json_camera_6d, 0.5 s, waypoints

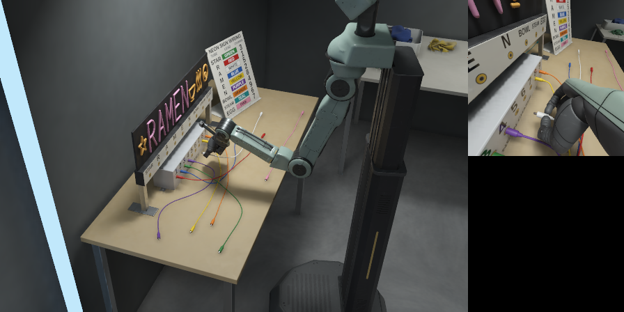R -120 -2 2365, -49 72 49, 34 -35 87, 0, tips 23 44 128, 24 69 131, 8 54 76, -14 52 67. Base. Camera 2305, 0 -81 -59
{"arm": {"position": [-0.120, -0.002, 2.365], "rotation": [-0.799, -0.596, 0.077, 0.345, -0.351, 0.871], "gripper": 0.000, "thumb": [0.023, 0.044, 0.128], "index": [0.024, 0.069, 0.131], "middle": [0.008, 0.054, 0.076], "ring": [-0.014, 0.052, 0.067]}, "base": [0.000, 0.000, 0.000]}

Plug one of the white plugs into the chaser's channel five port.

{"arm": {"position": [-0.140, 0.013, 2.380], "rotation": [-0.791, -0.604, 0.101, 0.368, -0.337, 0.866], "gripper": 0.000, "thumb": [0.022, 0.051, 0.126], "index": [0.026, 0.062, 0.127], "middle": [0.008, 0.054, 0.075], "ring": [-0.014, 0.052, 0.068]}, "base": [0.000, 0.000, 0.000]}
